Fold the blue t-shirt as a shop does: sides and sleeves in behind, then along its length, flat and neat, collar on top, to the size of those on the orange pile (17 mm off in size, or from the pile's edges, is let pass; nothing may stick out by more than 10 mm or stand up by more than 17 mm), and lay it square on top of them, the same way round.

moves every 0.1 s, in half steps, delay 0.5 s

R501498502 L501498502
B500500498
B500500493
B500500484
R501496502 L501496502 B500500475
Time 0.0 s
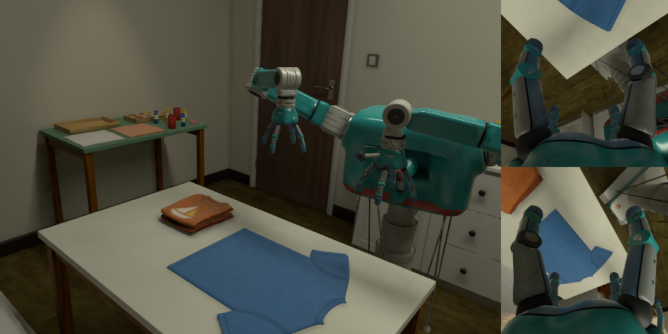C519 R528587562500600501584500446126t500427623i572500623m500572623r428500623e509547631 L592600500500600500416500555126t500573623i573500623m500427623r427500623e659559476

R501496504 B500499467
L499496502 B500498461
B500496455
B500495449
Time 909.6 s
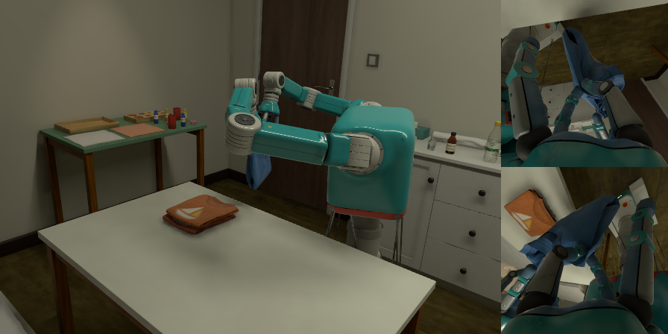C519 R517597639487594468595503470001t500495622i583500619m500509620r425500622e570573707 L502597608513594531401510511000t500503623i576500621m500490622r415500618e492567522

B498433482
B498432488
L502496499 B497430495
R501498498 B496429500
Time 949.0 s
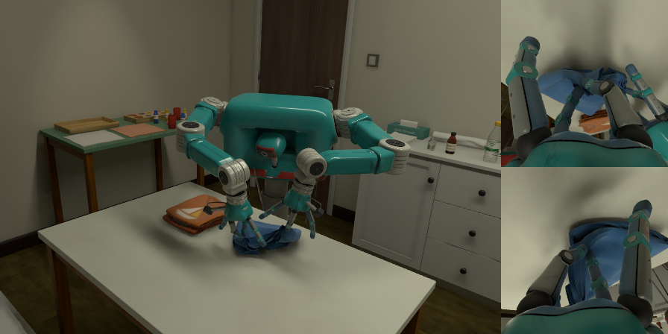C519 R497646519513598516560479577000t500497625i580500620m500508628r417500619e451586572 L530638518476597506479501402000t500504623i576500621m500492621r415500618e609588544

R500486506498500501500 L501490504498502499500
R502482509 L501488504
R501480511496500499500 L502486507500504500500
R503478511 L502484509500504500500
R503476513496500501500 L501484511498504499500
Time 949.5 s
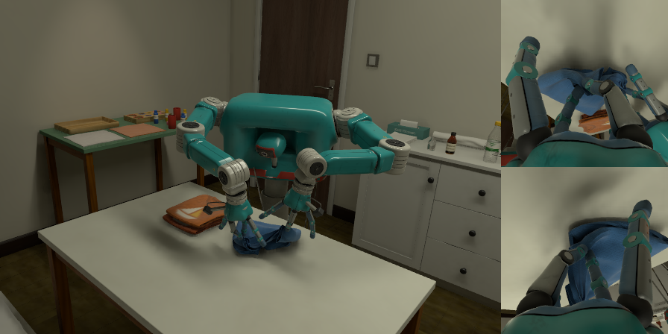C519 R497646520513598516560479577000t500497625i580500620m500508628r417500619e450586572 L530638518476597506479501402000t500504623i576500621m500492621r415500618e609588544

R504474516 L503482513498504499500
R504474516496500499500 L503482513498504499500
R503476518496500499500 L503482513498504499500
R501474517 L504482514498504499500
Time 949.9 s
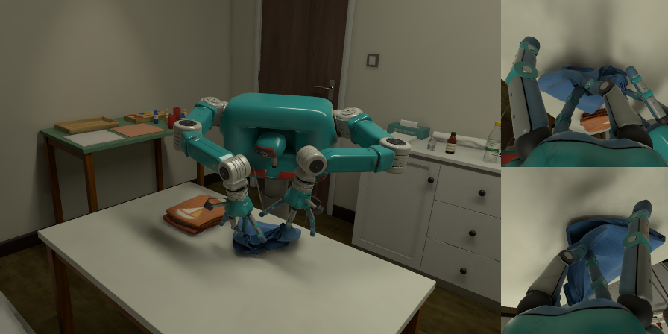C519 R497643521513598514560481578000t500497625i580500620m500508628r417500619e447584572 L530636519476597506477500403000t500504623i576500621m500492621r415500618e610587544

R503474518498500501500 L504482514500504500500
R505476520496500501500 L504482514501504498500
R505476520496500501500 L502482515499504498500
R504474522 L501480517498504499500
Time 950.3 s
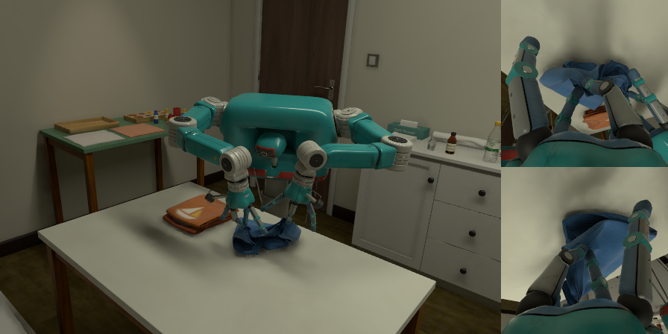C519 R498638524513599511560483578000t500497625i580500620m500508628r417500619e443582573 L530633521477597505474499403000t500504623i576500621m500492621r415500618e611585544

R506472522498500499500 L505480520498504499500
R506472524496500499500 L505480520498504499500
R504474524496498501500 L505480520500504500500
R505474526 L506478522500504500500
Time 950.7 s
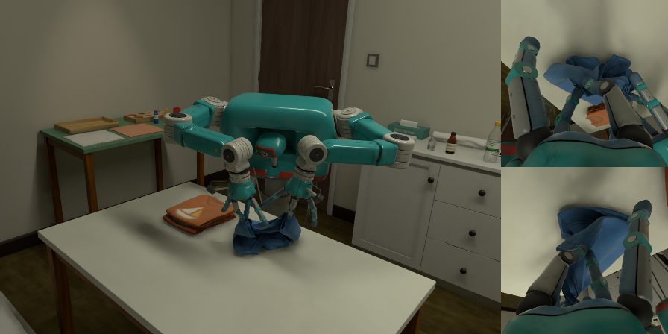C519 R498633527512599509560486579000t500497625i580500620m500508628r417500619e439579574 L531630524478597505471499404000t500504623i576500621m500492621r415500618e612584544

R507474527498500501500 L506478524498506499500
R507474529496500501500 L504480524
R507476529 L503480526500504500500
R507478527498498499500 L505482526500504500500
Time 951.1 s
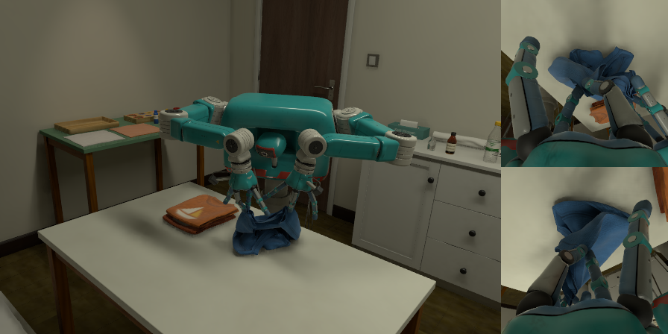C519 R499628532512599506560488579000t500497625i580500620m500508628r417500619e436576575 L532626527479598504468497405000t500504623i576500621m500492621r415500618e613581544

R507480529498498499500 L508484525499504498500
R507482529 L506484524499504498500
R507482529498500501500 L505484526500504500500
R507482529 L505486526499504502500
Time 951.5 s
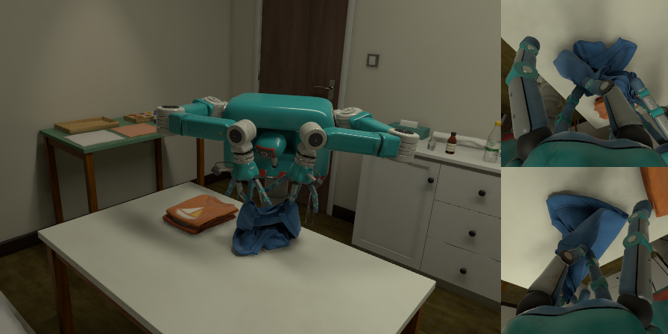C519 R500623537511599503560491580000t500497625i580500620m500508628r417500619e433572576 L533622532479598504465497406000t500504623i576500621m500492621r415500618e615579544

R507484529498498499500 L507486527
R506484531 L505486526500504500500
R506484531 L505486526
R507486529498500501500 L507488529500504500500
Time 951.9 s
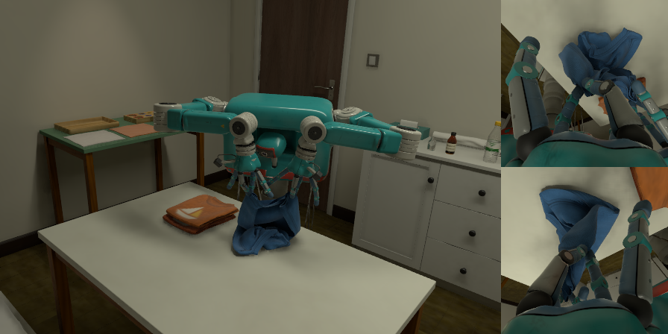C519 R502619543511599502559492580000t500497625i580500620m500508628r417500619e431570577 L534619537480598504462496407000t500504623i576500621m500492621r415500618e616577545

R506488531 L507490529
R508488531e497488503 L507490529498502499500
R506490531500498500500e497488503 L507490529498504499500
R506494531498498499500e497490503 L507492529500504500500
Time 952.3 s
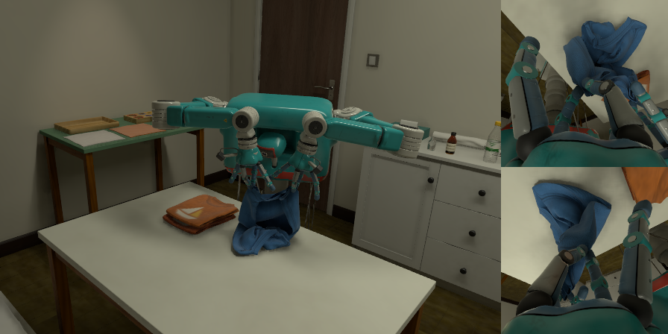C519 R503616549511599500559494581000t500497625i580500620m500507628r417500619e430568578 L535616543480598505460496409000t500504623i576500621m500492621r415500618e618576545

R508496531 L507496529500504500500
R508496531 L507498529
R508496531498498501500 L507496529
R506498531 L505496528500502500500
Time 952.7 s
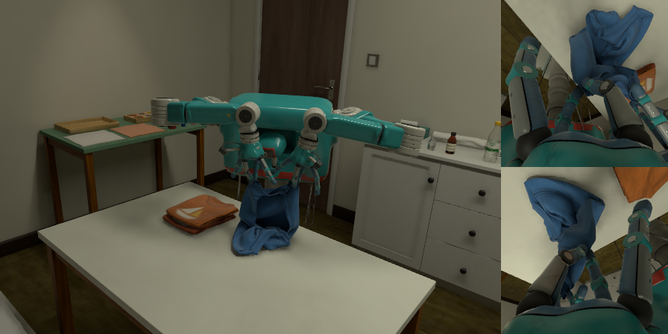C519 R504613555510599499559495581000t500497625i580500620m500507628r417500619e429566579 L537614549480598504458495409000t500504623i576500621m500492621r415500618e619575546

R506498531 L504498530
R506498531 L506500531499502502500
R508498531498500499500 L506500531
R508500529 L507500529500502500500
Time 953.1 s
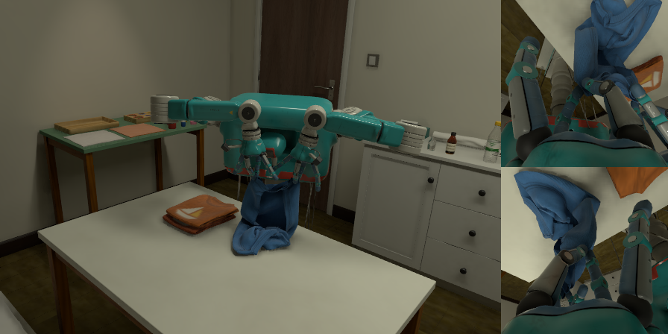C519 R506613562510599498558496581000t500497625i581500620m500507628r417500619e429564579 L538614555480598505456495410000t500504623i576500621m500492621r415500618e620574546

R507500529498498501500 L505500526
R506500524 L504500522500502500500
R505500520 L505500520
R504500516 L504500516
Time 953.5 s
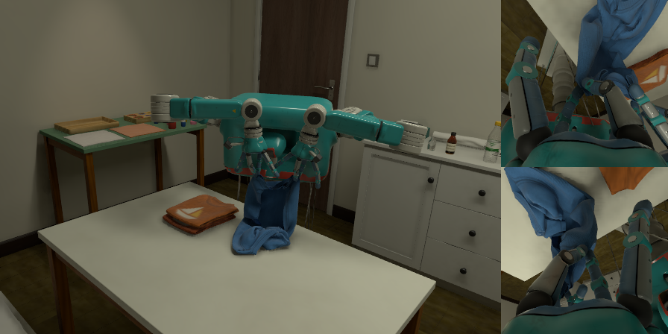C519 R507613568510599496557497582000t500497625i581500620m500507628r417500619e429563579 L539614561480598505455495411000t500504623i576500621m500492621r415500618e621574546

R503498511 L503498511
R502498507 L500498506
hold
R499498502 L499498502
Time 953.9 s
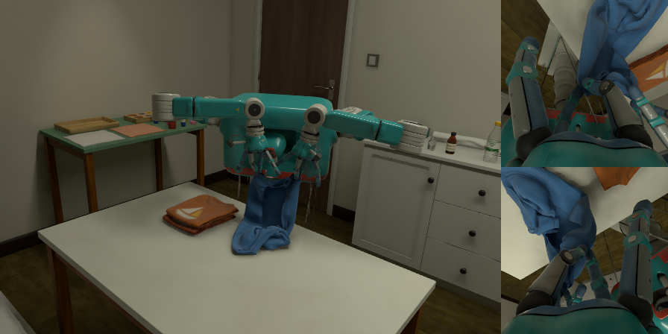C519 R508613574509599494557499582000t500497625i581500620m500507628r417500619e430563579 L541615566479598505454494412000t500504623i576500621m500492621r415500618e621574546

hold
hold
hold
R501500504 L501498504
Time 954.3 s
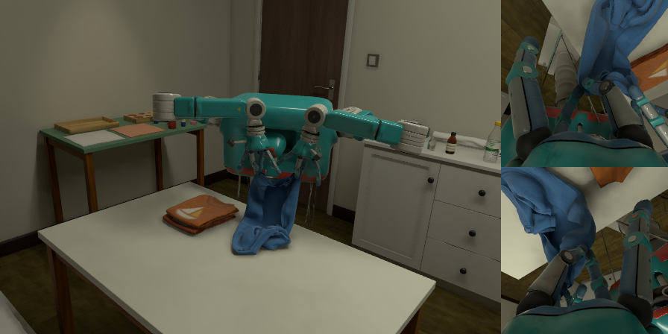C519 R509614576509599494557499582000t500497625i581500620m500507628r417500619e431563579 L541615569479598505453494412000t500504623i576500621m500492621r415500618e621574546

R502502507 L502502507
R504504509 L504504509
R504506514502502501500 L505506512502502499500
R504508516 L504510514504502499500
R506510516502502501500 L506512516504500501500
R506514516501502502500 L506514516504500501500
R505516518501502502500 L506516516504500499500
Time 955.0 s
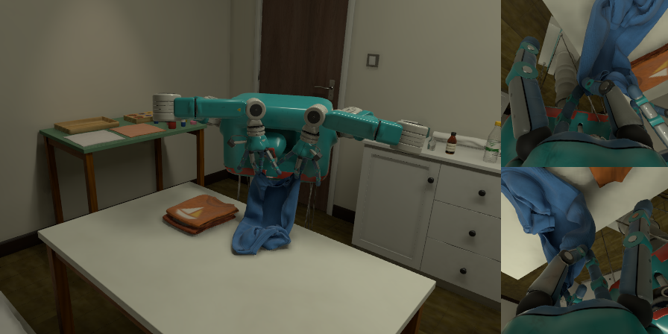C519 R509614577509599495557499582000t500497625i581500620m500507628r417500619e431563579 L541615569479598505453495412000t500504623i576500621m500492621r415500618e621574546

R505516518502502501500 L505518518504500499500
R505516518504504501500 L506518516504500499500
R506518516 L506518514506500500500
R506518514502502501500 L504518514
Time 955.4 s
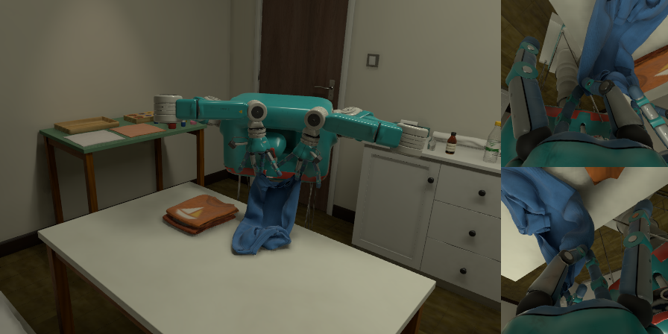C519 R510616579509600496558499582000t500497625i581500620m500507628r417500619e432564578 L542618572480598507453497412000t500504623i576500621m500492621r415500618e622576547

R506520514502504501500 L504520514504500501500
R506524516501506502500 L504524516
R506526516501506502500e516508494 L506526514501500502500
R506526514501506502500 L504526514501500502500
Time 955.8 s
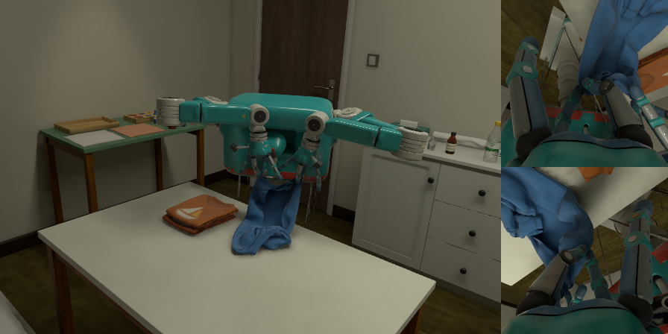C519 R511621583507600497560498580000t500497625i581500620m500507628r417500619e434566577 L544622575480597511453500412000t500504623i576500621m500492621r415500618e623579547

R504526514 L505526512504500501500
R503524511499504502500 L503524511
R502520509499506502500 L502518507501500502500
R502516507501506502500 L502514507501500502500
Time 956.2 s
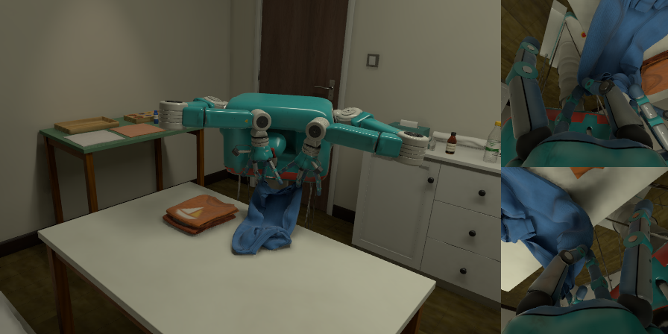C519 R512625586507600499562497579000t500497625i581500620m500507628r417500619e437569575 L544627578480597514453503412000t500504623i576500621m500492621r415500618e624583547

R501512498501508502500 L501510502
R499508489499508502500 L500506500499500502500
R497506482499508502500 L499504498499500504500
R494504476501508502500 L497502495497500503500
